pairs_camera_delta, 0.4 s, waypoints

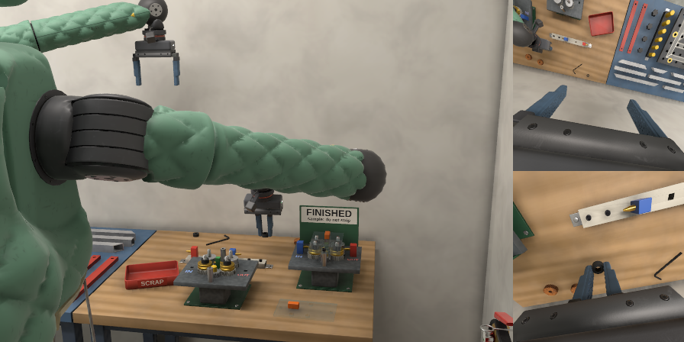R 27 187 1775, 6 90 42, -98 -2 20, 20. L -299 -271 1748, 2 97 25, -98 -3 19, 110. Base. Camera 718, -3 -97 -26

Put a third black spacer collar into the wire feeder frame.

R: position x=-56 y=-9 z=-141 rotation rx=-0.4 ry=-0.1 rz=+0.2 grip=-19 | L: position x=+0 y=+0 z=+0
